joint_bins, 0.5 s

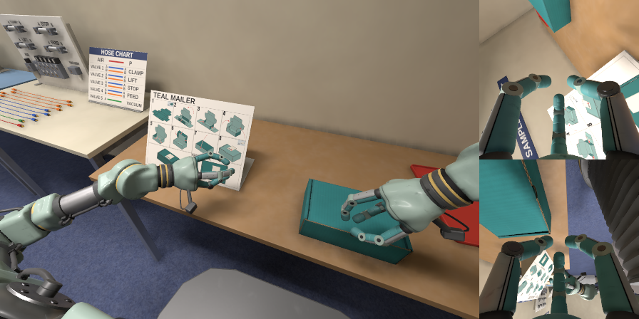R joints 79 49 -63 126 -112 98 83, 409 -123 975, 6 46 -89, -80 55 24, 21, tips 0 -19 147, 16 9 147, -16 9 146. L joints 12 66 -19 131 -117 29 171, 474 205 963, 67 -70 -25, -17 18 -97, 28, tips 0 22 146, 19 -11 146, -19 -11 146. Torso joints 304. Base. Head 20 40. Camera 105 29 1349, 72 26 -65, 35 -94 0

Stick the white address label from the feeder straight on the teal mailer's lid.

128 128 128 128 128 128 127 39 128 128 128 128 128 128 128 128 128 129 128 128 128 127 129 128 51 128 128 128 128 128 128 128 128 128 128 116 244 111 128 128
